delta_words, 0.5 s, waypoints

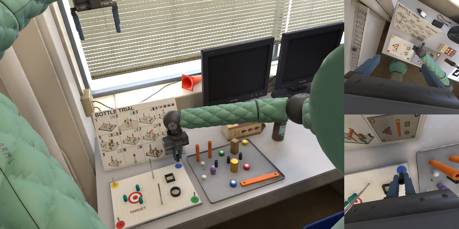R -50 775 840, 0 100 1, 94 0 33, 15. L -253 171 805, 0 100 0, 89 0 46, 110. Base. Camera 1585, -5 54 84, 100 10 0

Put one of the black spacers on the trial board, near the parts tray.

R down 13 away 1 close 8 B500500500
